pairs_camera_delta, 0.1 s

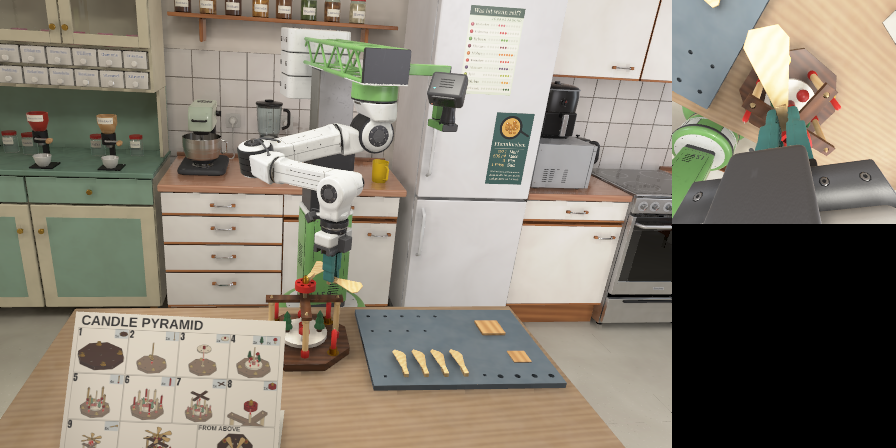R -12 130 1311, -6 94 35, -59 25 -77, 11. Base. Camera 834, 6 -93 -36

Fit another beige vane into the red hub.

position x=-27 y=-16 z=+7 rotation rx=-0.6 ry=+9.1 rz=+3.6 grip=-11 | base forward=+0 left=+0 turn_left=+0.0
